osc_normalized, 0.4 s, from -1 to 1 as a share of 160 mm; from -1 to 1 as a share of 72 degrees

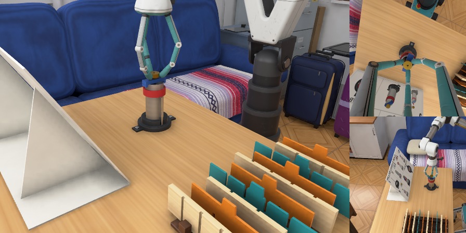R 490 -27 146, 0 0 -100, 19 98 0, 26, tips 0 -20 199, 17 9 199, -16 10 199. Camera 946 563 391, -60 -67 -44, -75 66 2

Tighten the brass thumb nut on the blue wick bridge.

[0.000, 0.000, 0.000, 0.000, 0.000, 0.000, 0.62, 0.000, -0.017, 0.000, 0.020, 0.013, 0.000, -0.012, 0.005, 0.000]
